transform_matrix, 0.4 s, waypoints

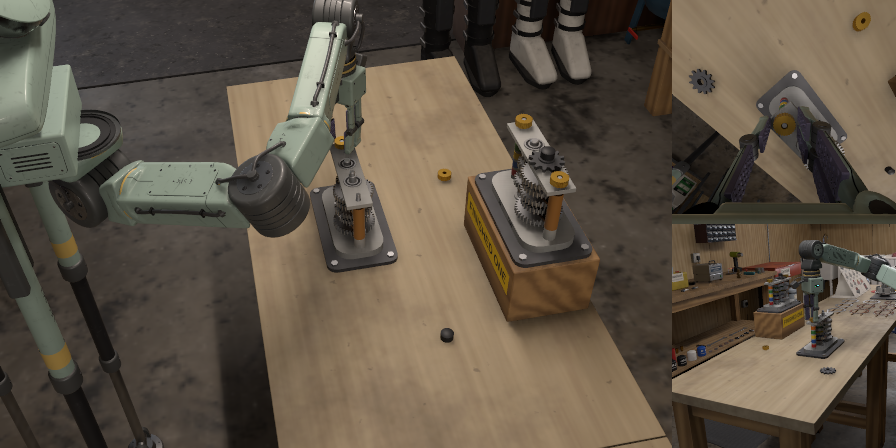R 666 95 155, 0 0 -100, 75 -67 0, 34. Base. Camera 459 -1108 1054, 11 73 -68, 98 -19 -4
matrix: 0.665 0.747 0.001 0.666 0.747 -0.665 0.002 0.095 0.003 -0.001 -1.000 0.155; gripper: 0.034
base: 0.000 0.000 0.000

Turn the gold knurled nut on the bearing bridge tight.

matrix: 0.663 0.748 0.002 0.665 0.748 -0.663 0.002 0.095 0.003 0.000 -1.000 0.155; gripper: 0.016
